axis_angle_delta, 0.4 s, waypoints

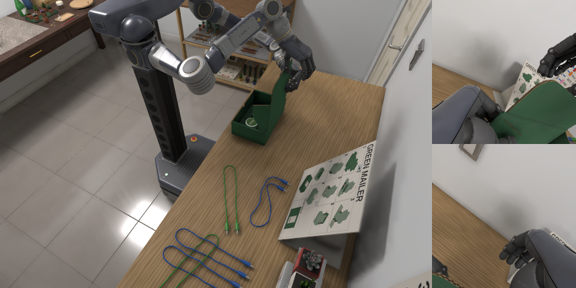R 614 -19 294, 6 0 -100, 100 1 6, 47, tips 15 16 124, 21 78 126, 4 78 126, -12 78 121, -27 81 110. L 578 29 188, 0 -98 -21, -100 1 -2, 4, tips 15 -29 124, 21 -48 125, 5 -48 126, -12 -51 119, -28 -49 109. Base. Camera 756 -826 848, -34 54 -77, 88 48 -5

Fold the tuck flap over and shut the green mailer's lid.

right position: -4.0 0.2 -1.7; rotation: -0.02 1.00 -0.09 10.5; gripper: 4.8; thumb: 0.0 -0.1 0.0; index: 0.0 0.0 0.0; middle: 0.0 0.0 0.0; ring: 0.0 0.0 0.0; little: 0.0 0.0 0.0
left position: 0.0 0.0 -0.2; rotation: 0.88 0.47 0.03 0.2; gripper: 0.0; thumb: -0.1 -3.1 -1.3; index: -0.1 1.7 -0.9; middle: 0.0 1.4 -0.8; ring: 0.0 0.0 0.0; little: 0.0 0.1 0.0
base: 0.0 0.0 0.0
